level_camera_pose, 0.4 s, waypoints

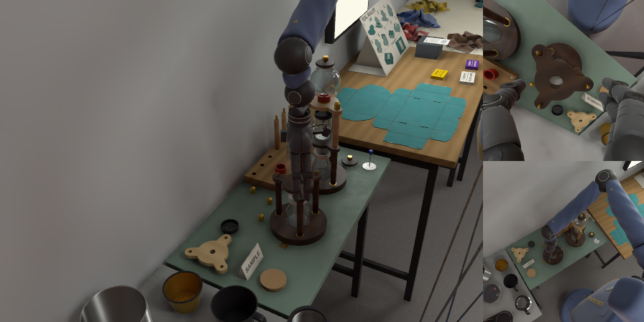R 110 783 1059, -1 100 0, 0 0 -100, 139, tips 0 -82 176, 15 80 178, -15 80 178. Base. Camera 946, -4 56 83, 100 7 0
R527696515499600500500500400139t500500500i500500500m500500500 B500500500

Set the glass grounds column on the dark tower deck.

R527689515500600500508500400116t500513500i500487500m500488500
